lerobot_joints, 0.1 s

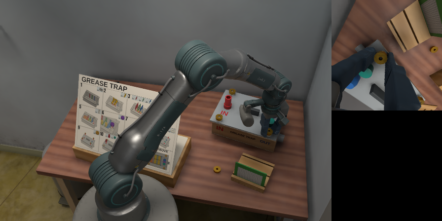R joints 71 41 91 1 48 -70, 232 -573 139, 1 -1 -100, 2 100 0, 27. Torso joints 248. Base. Camera -573 -78 1197, 69 -10 -72, -20 -98 -6
{"j1.pos": 70.8, "j2.pos": 40.5, "j3.pos": 90.8, "j4.pos": 0.7, "j5.pos": 48.0, "j6.pos": -70.1, "grip.pos": 30, "t1.pos": 248.4, "forward.pos": 0.0, "left.pos": 0.0, "turn_left.pos": 0.0}

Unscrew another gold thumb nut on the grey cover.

{"j1.pos": 70.8, "j2.pos": 40.5, "j3.pos": 90.7, "j4.pos": 0.0, "j5.pos": 48.4, "j6.pos": -76.4, "grip.pos": 26, "t1.pos": 248.5, "forward.pos": 0.0, "left.pos": 0.0, "turn_left.pos": 0.0}
